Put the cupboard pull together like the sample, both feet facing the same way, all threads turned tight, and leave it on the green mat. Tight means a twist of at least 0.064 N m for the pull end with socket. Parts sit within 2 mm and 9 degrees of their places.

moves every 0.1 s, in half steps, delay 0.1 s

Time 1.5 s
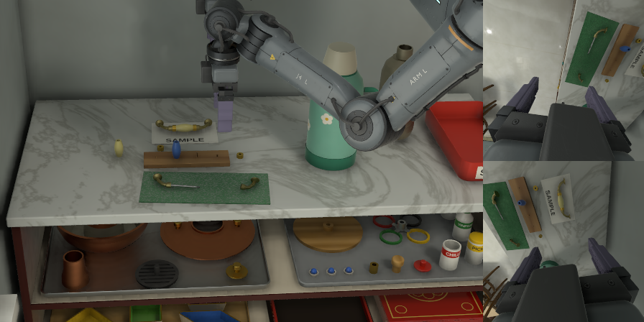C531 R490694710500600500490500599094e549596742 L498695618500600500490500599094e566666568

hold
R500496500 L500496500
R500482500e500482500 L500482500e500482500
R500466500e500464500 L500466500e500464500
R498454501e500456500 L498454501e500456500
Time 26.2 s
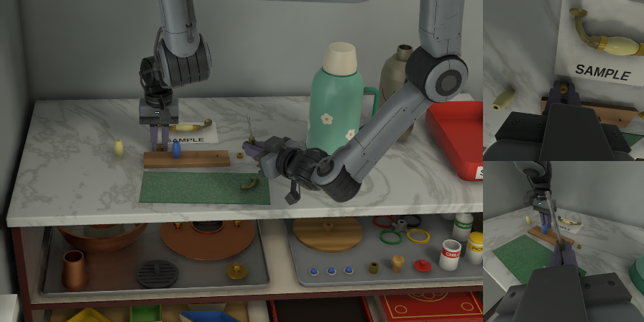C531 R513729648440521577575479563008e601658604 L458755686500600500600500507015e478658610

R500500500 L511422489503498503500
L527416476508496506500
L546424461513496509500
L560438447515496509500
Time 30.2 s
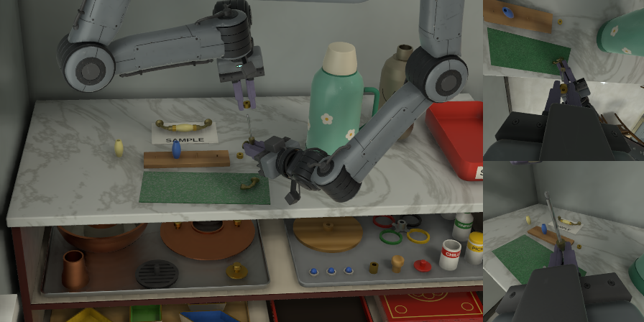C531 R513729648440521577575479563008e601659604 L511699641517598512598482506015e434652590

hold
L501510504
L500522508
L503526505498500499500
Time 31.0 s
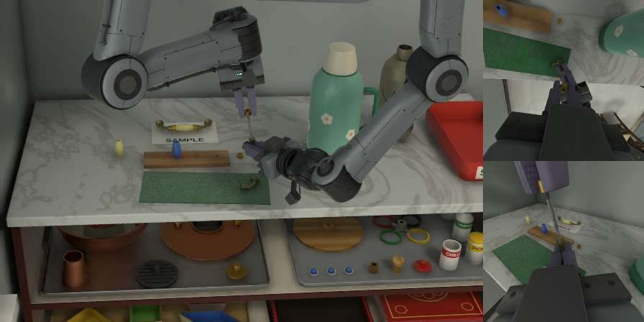C531 R513730648440522577575479563008e601659604 L511705643518598510598481506015e451653574

L500508500
hold
hold
L500490500
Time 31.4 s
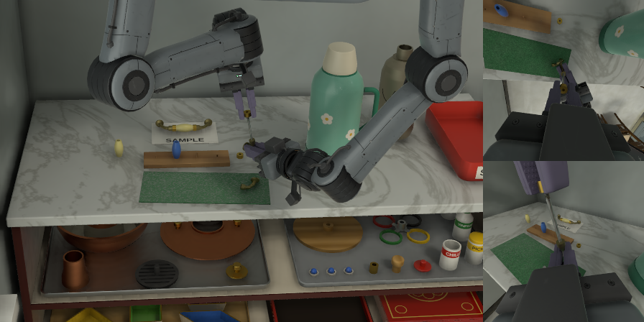C531 R513730649441522577574479563008e601659604 L511706643518598511598481506015e453652571

L498476499
L494472500e429500566
L495474495e440494555
L497482495e464494536
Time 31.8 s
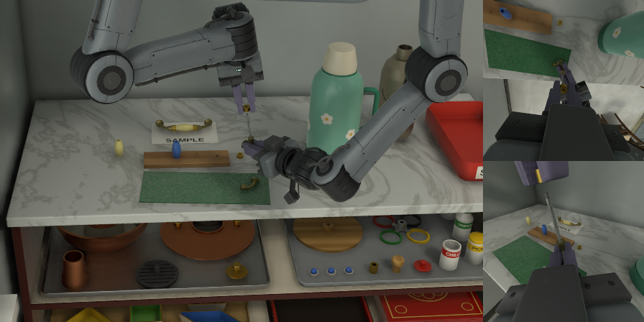C531 R512729649440521577575480563008e601659604 L511702643518598511598482506015e441653582

L498490499500500500500e486496516
hold
hold
hold
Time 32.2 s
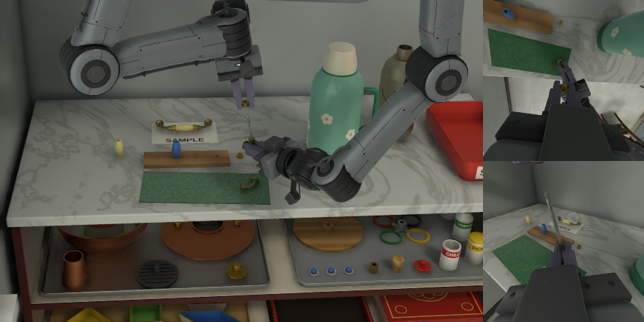C531 R513729648440521577575479563008e601658604 L510699642518598511598482506015e436652588

L503512497504500501500
L507524496506500500500
L508526498
L504522501502498499500
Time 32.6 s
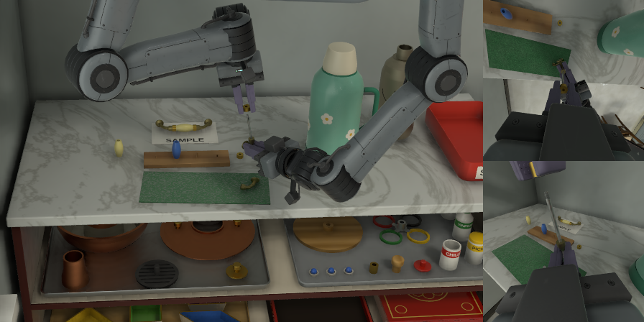C531 R513729648440521577575479563008e601658604 L511702641518598513598482505015e440652581

L501520504
L502518499502500501500
L500510500
hold
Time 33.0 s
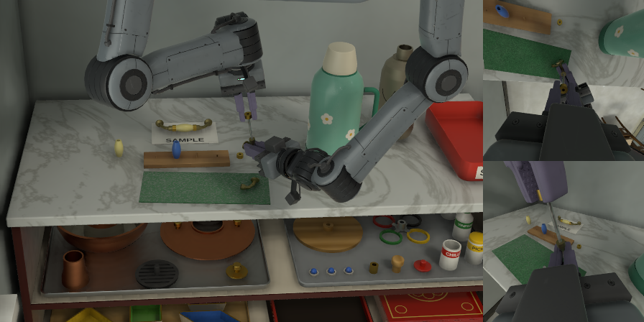C531 R513729648440521577575479563008e601658604 L512707642517597514598482506015e452651568

hold
L502500499
hold
L500500500
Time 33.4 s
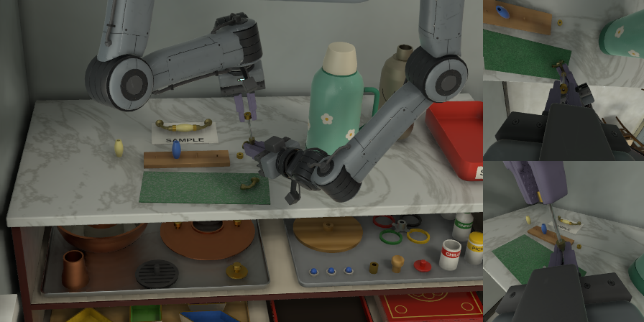C531 R513729648440521577575479563008e601658604 L512707642517597514598482506015e453650568

L502510501
L505528505
L508542506
L508550506
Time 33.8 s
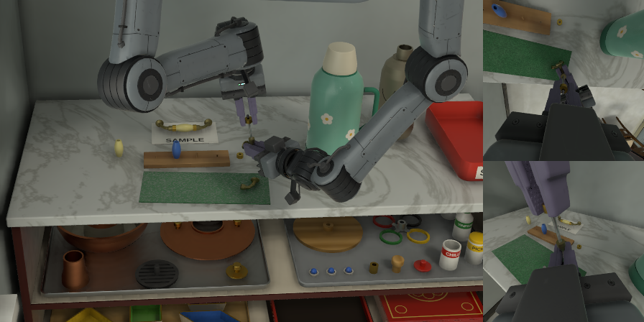C531 R513729648440521577575479563008e601658604 L512711643517598514598482506015e459649563

L507546504
L507536502
L504524501500500500517
hold
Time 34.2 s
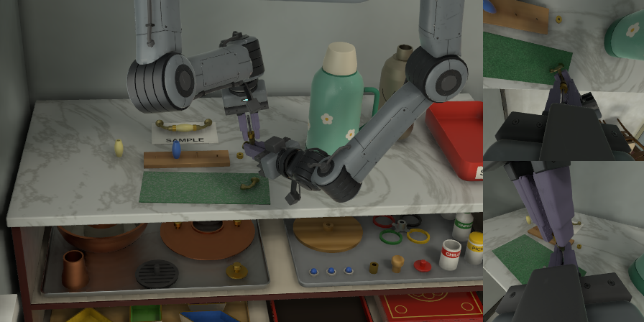C531 R513729648440521577574479563008e601658604 L514720644517597514598482506015e472646557

L500502500
hold
hold
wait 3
L495472497500500500506
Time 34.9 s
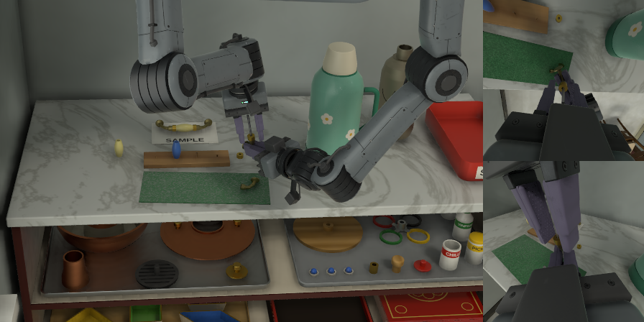C531 R513729648440521577575479563008e601658604 L514721644517598514598482506032e473645557

L490444494
L486436493
L486438495
L484442496
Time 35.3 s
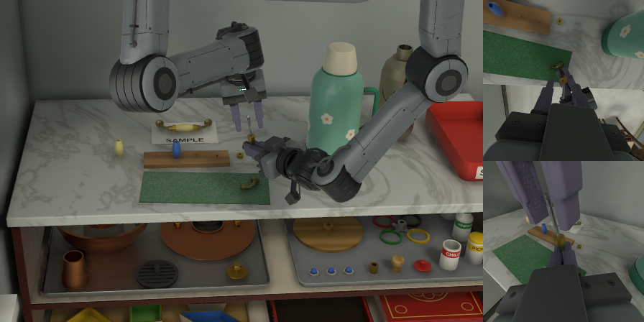C531 R513729648440521577575479563008e601658604 L512711642517597514598482506038e462648561

L455458510500502506500
L420476527500504515500
L405488541498504515500
L404496544496502516500
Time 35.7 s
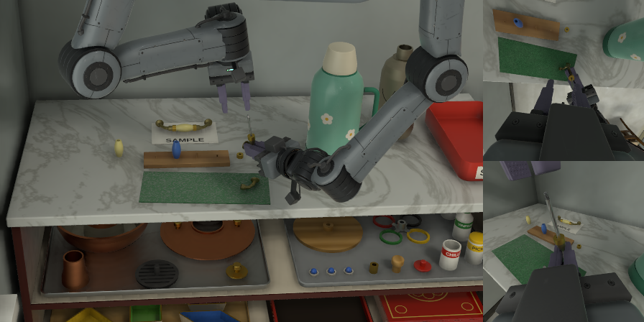C531 R513729649440521577575479563008e601658604 L502702645512598515599487504038e434651585

L407504541495502514500e495494481
L403506548497502513500e515500471
L408516543494500510500
L408526545494498510500
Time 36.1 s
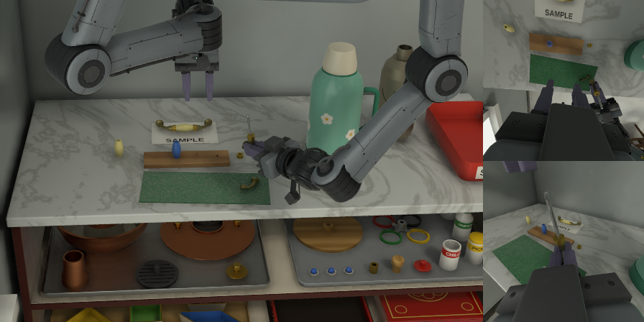C531 R513729648440521577575479563008e601658604 L481701654503599512600497503038e433649582

L412538542494498508500
L415548539495498505500
L423558537495496503500
L426564534495496503500
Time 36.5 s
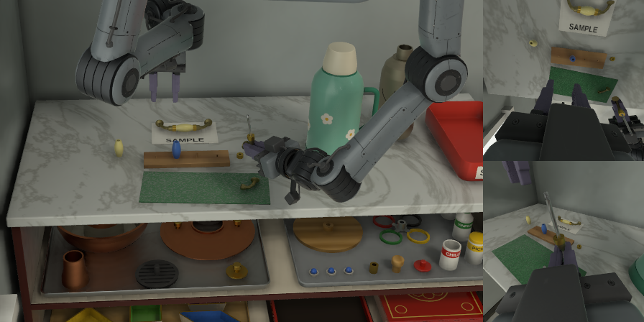C531 R513729648440521577575479563008e601658604 L461709664498600507600502504038e449654580

L426564534494498502500
L428564533494498500500
L432560532496496499500
L440556530498496499500
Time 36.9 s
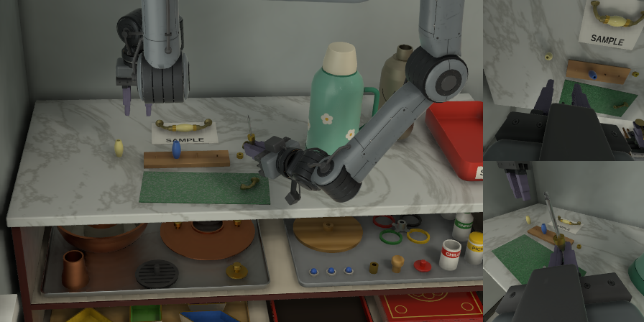C531 R513729648440521577575479563008e601658604 L445723671498600502600502506038e472658591

L452546523498498499500
L464534520498498499500
L478520512
L493508506
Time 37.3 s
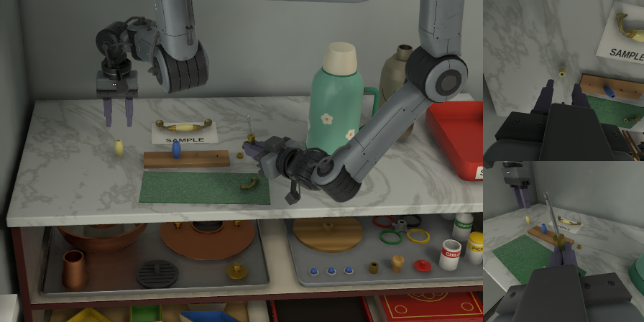C531 R513729648440521577575479563008e601658604 L434733676500600500600500508038e477659605

hold
L500502500
hold
hold
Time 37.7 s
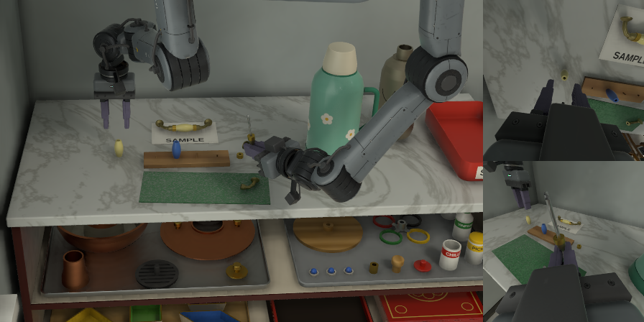C531 R513729648440521577575479563008e601658604 L433734677500600500600500509038e477658607

L501526502
L501554502
L502566501
L502562499e508498521
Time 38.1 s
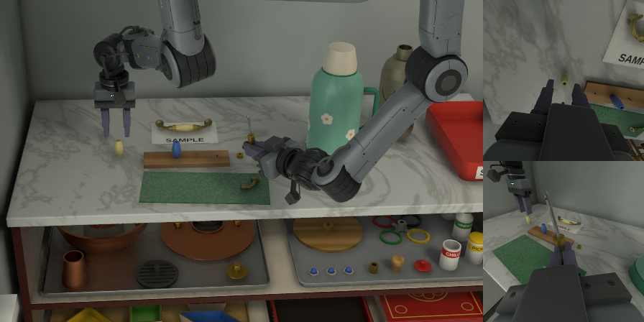C531 R513729648440521577575479563008e601658604 L433742677500600500600500509038e480658610

L502546499e499500513
L502530499
L501516502
hold
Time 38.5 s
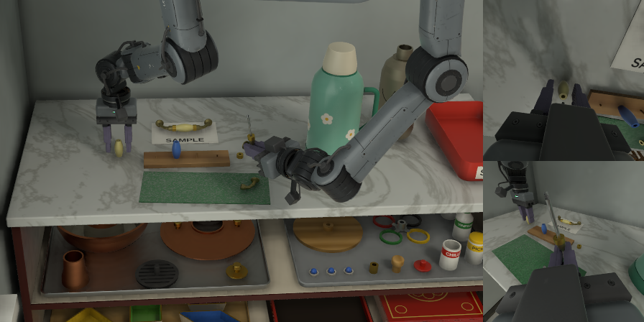C531 R513729648440521577575479563008e601659604 L433752677500600500600500509038e481657614

hold
L500500500500500500478
hold
hold
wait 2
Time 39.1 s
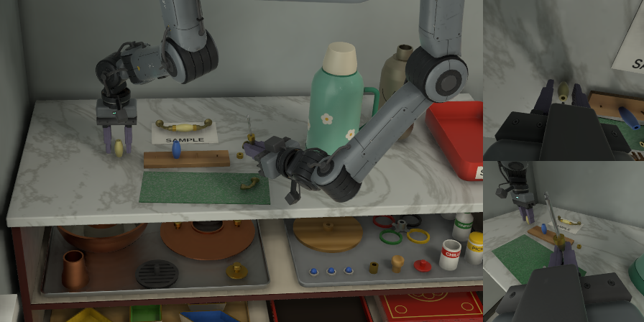C531 R513729648440521577575479563008e601659604 L433752677500600500600500509035e481657614

hold
hold
L499500498500500500492
hold
hold
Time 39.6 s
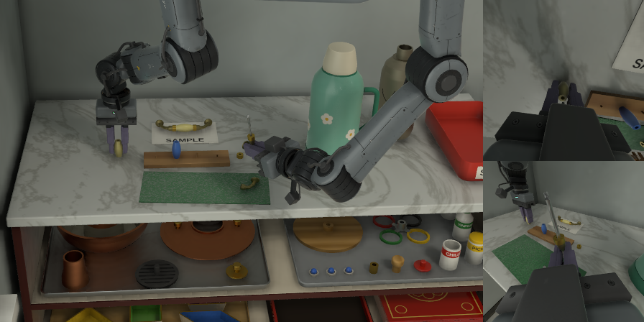C531 R513729648440521577575479563008e601659604 L433752677500600500600500509021e481657614

hold
Le493502489
Le479506475
L498500501e470508464
Le468506465
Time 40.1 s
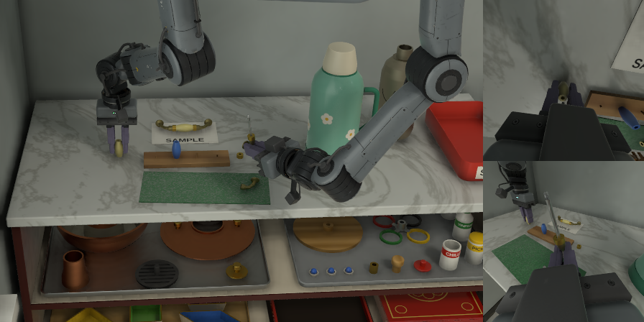C531 R513729648440521577575479563008e601658604 L433752677499600500600501509021e478658611

Le467504467
Le466504472
Le465502476
Le463500479
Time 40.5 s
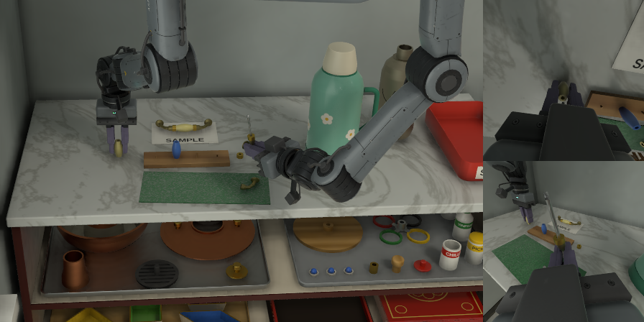C531 R513729648440521577575479563008e601659604 L433752677499600500600501509021e471659604

Le462498483
Le460498488
L500494500e462498489
L500468500e486498485
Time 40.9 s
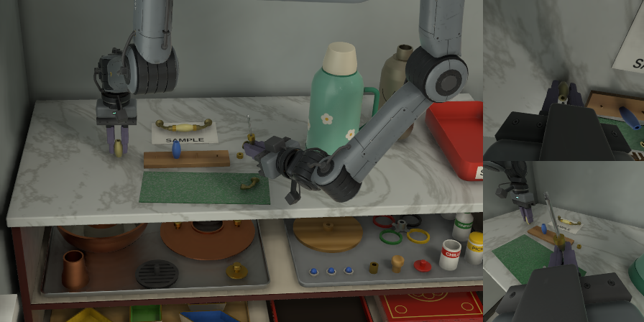C531 R513729648440521577575479563008e601658604 L433752677499600500600501509021e462659600

L506442498502500499500e512500476
L521424492505498505500
L536418480509494510500
L556430471514494513500
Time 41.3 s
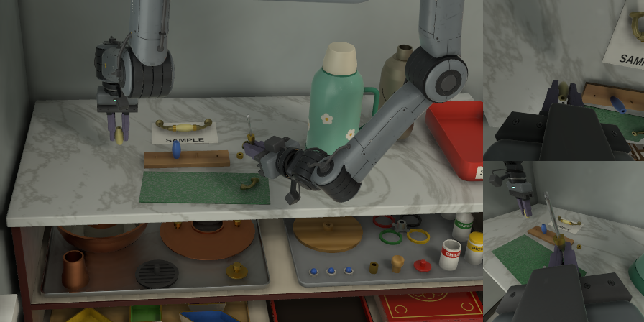C531 R513729649440521577575479563008e601659604 L435740677498600502600502509021e462659594

L572444467516494514500
L582450464518496512500
L585452463519500508500
L587454463515502502500e393460470
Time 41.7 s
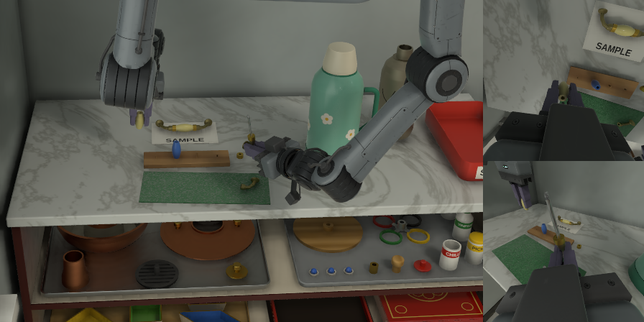C531 R513729648440521577575479563008e601659604 L450726670487598513598511514021e453653574

L587454461512504497500e395462501
L587454463509504494500e411468522
L587454463506504490500
L591454460503506487500
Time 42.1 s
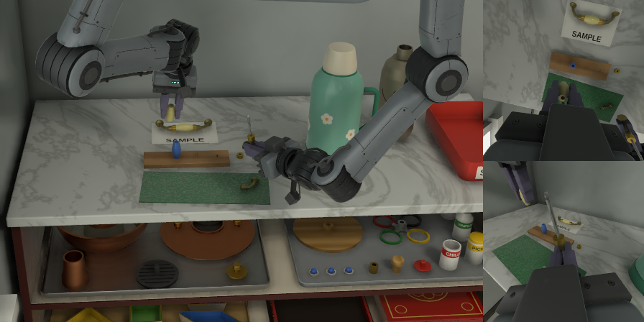C531 R513729648440521577575479563008e601658604 L469716661488597523599509513021e429644573

L590454458500506485500
L590454458495506483500
L589454460491506482500
L590456458489504480500
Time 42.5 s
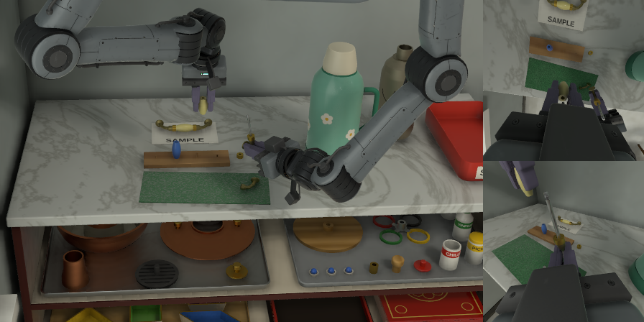C531 R513729649440521577575479563008e601658604 L488706652500597524600498509021e420642583

L581458462489504480500
L564466469487502483500
L547476475489500489500
L526488487494500493500
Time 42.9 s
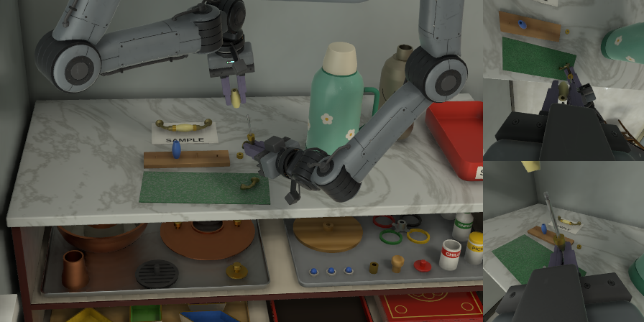C531 R513729648440521577575479563008e601658604 L506697643514598514599485507021e431647576

L510496497
hold
hold
hold
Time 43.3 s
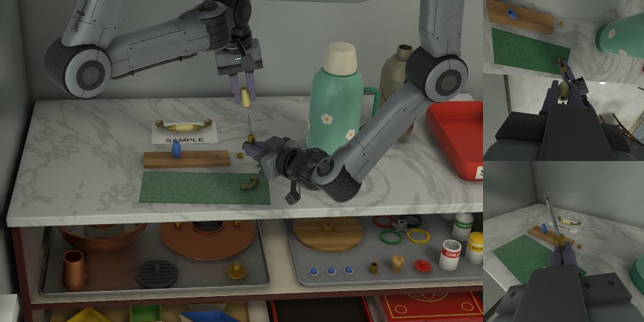C531 R513729648440521577575479563008e601658604 L510695641517598512598482508021e434648575

hold
L501514502
L503526503501500502500
L505528503
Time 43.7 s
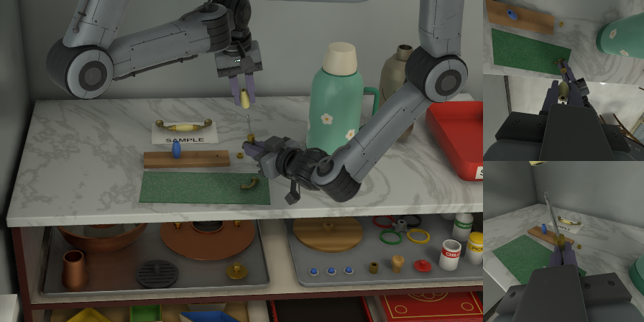C531 R513729648440521577575479563008e601658604 L510697641517598512598482508021e435648574

L501524504
L504520501
L502518501
hold
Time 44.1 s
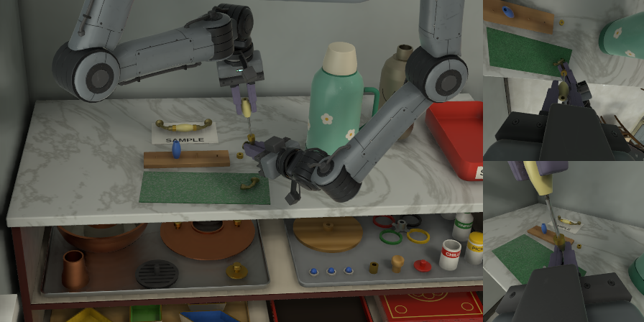C531 R513729648440521577575479563008e601658604 L511702642516598512598483508021e438648573

hold
hold
L503518503
L505534505
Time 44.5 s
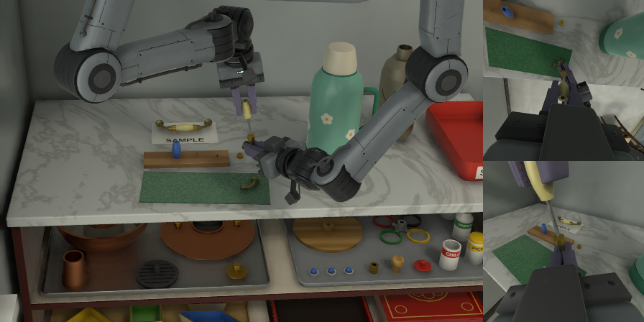C531 R513729649440522577575479563008e601658604 L511704642516598512598483508021e438648572

L508540506
L506540507
L505534505
L505526503501500502517
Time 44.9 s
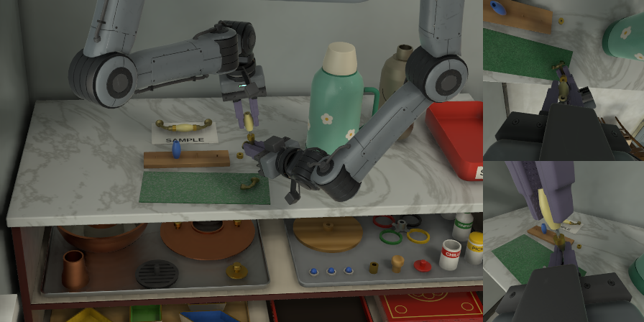C531 R513729649440522577575479563008e601658604 L512712643516598512598483508021e446649568

L501514502
L499504502
hold
hold
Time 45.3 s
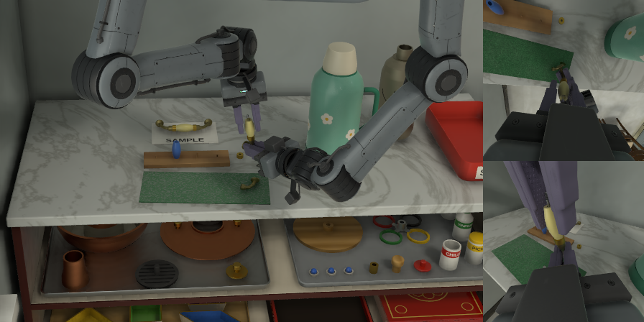C531 R513729648440521577575479563008e601658604 L512715644516598512598483508034e447650569

hold
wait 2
L497472497
L490444494500502500500
R499500502498496499500 L486436504501510504500
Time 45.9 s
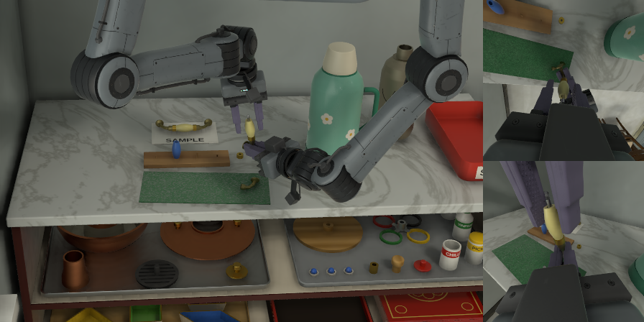C531 R513729648440521577575479563008e601658604 L513713643516598512598483508038e445650570

L490444517503520505500
R503500503498498499500 L496466530504528507500
R499500496 L498490532501532510500
L499502535501532512500
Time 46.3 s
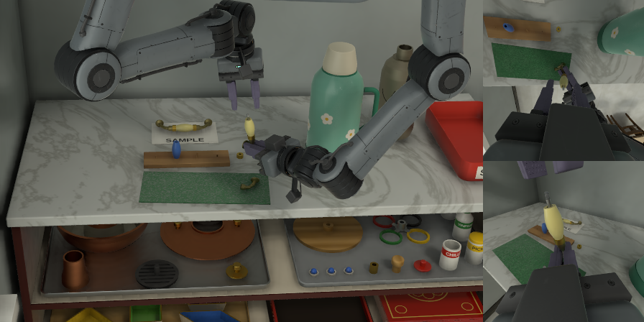C531 R513729649439523576573480565008e603658606 L510701647514598512599487494038e438650578

L498504540503534510494
L496508540501534510500
L499514535498534509500
L500518537500534508500
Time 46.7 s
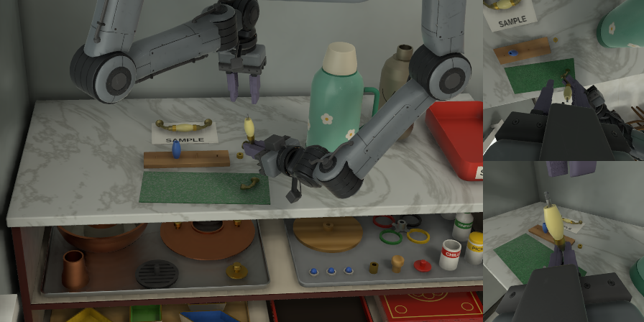C531 R513729649439523576573480565008e603658606 L510702655508599510595495468038e444654583

L500524537500534508500
L498532540498534509500
L498542540498534507500
L500554537497534505500
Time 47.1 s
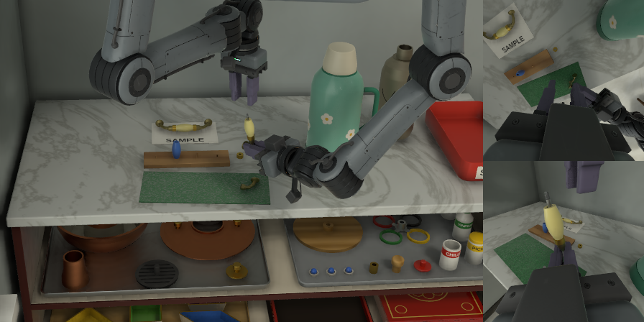C531 R513729649439523576573480565008e603658606 L509708663504600507583501444032e452657587

L500562537497534505500
L500568537497534505500
L498570540497532505500
L499568535497532503500
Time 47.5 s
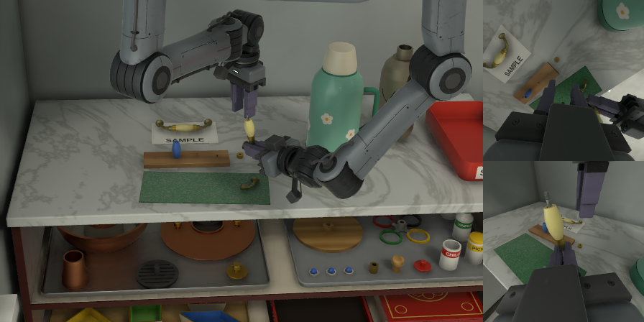C531 R513729649439523576573480565008e603658606 L509721672502600504565502424032e460658593

L498560532496530501500
L500548525496522501500
L499534519498516501500
L501520510498510501500
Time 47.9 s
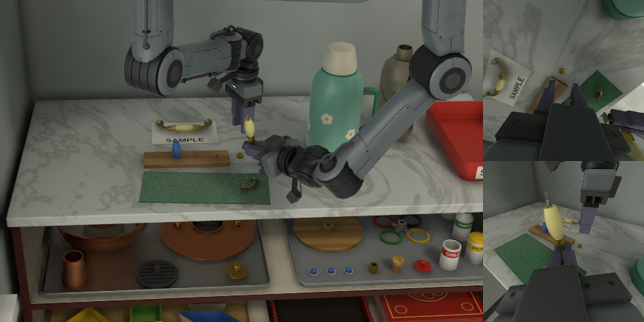C531 R513729649439523576573480565008e603658606 L509735679500600500547500412032e465659602

L501508504
hold
hold
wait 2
L500528500
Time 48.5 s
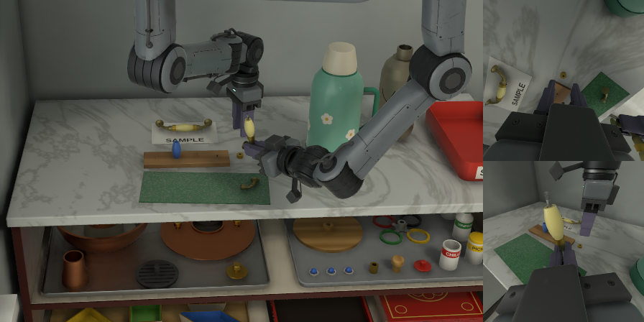C531 R513729649439523576573480565008e603658606 L509737680500600500544500410032e466659605

L500556500
L502564499
L502560501
L501548502
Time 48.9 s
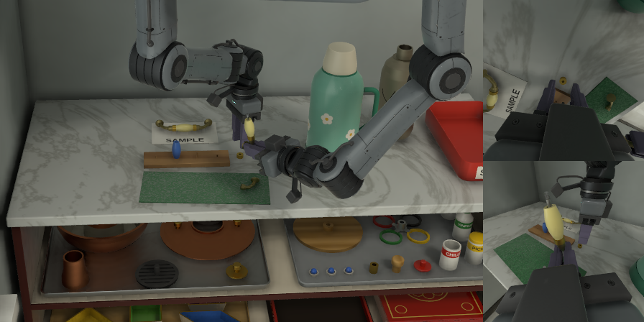C531 R513729649439523576573480565008e603658606 L509747680500600499544499410032e466659608

L501532502
L500516500
hold
hold
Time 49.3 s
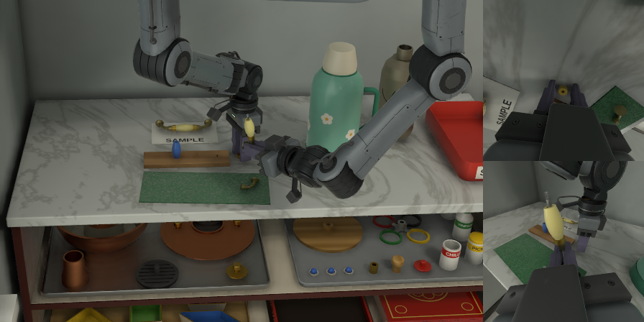C531 R513729649439523576573480565008e603658606 L509755680500600499544500410032e468659612

L500500500500500500480
hold
hold
L500498500
hold
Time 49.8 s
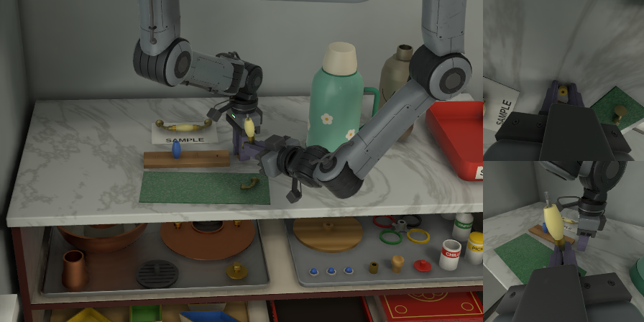C531 R513729649439523576573480565008e603658606 L509755680500600500544500410016e468659612

L500500500500500500494
hold
hold
L500468500
L499434498
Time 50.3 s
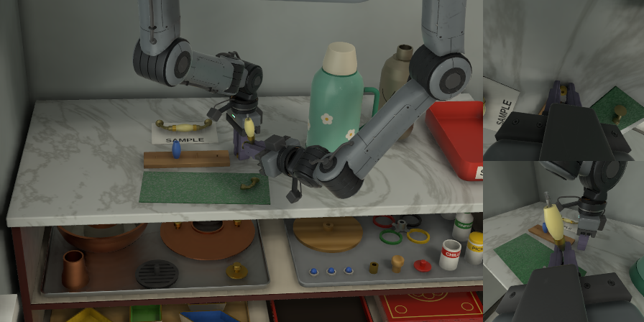C531 R513729649439523576573480565008e603658606 L509754680500600499544500410015e468659612

L499414488502500499500
L500404475504500501500
L500400463504500499500
L500402452506500498500
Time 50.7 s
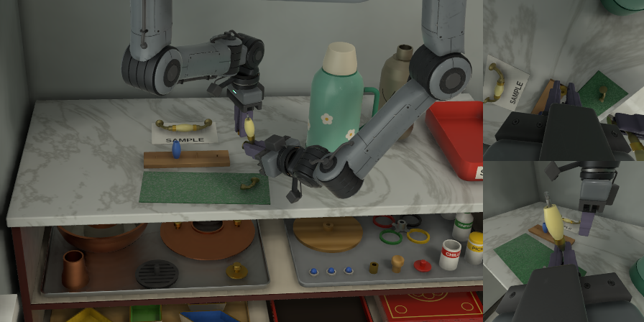C531 R513729649439523576573480565008e603658606 L510734677500600502544502410015e463659602

L500406446508500498500
L501410442505500497500
L504414435504500493500
L503422427506500490500
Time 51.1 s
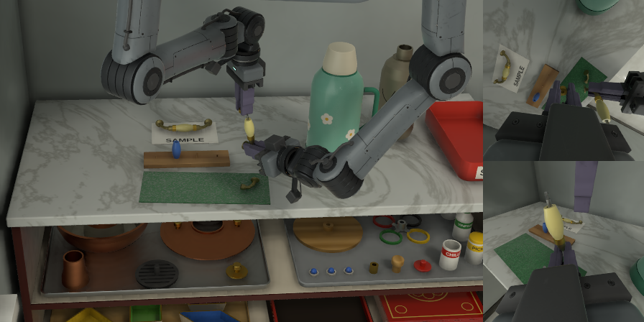C531 R513729649439523576573480565008e603658606 L510713665503600507544505410015e456657589

L503438418505502488500
L503450418505502486500
L504464431503500487500
L505478447501500489500
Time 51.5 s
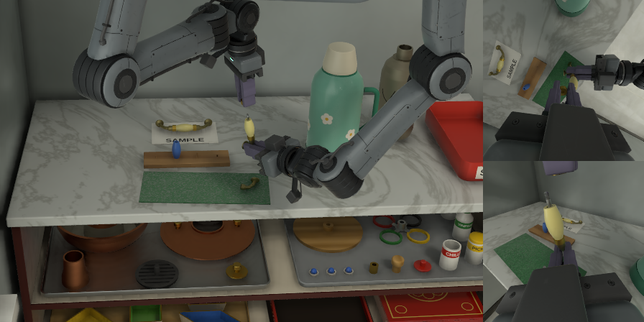C531 R513729648439523576573480565008e603658606 L511700648513599512543505410015e446652574

L504490470500500492500
L501496487
hold
hold
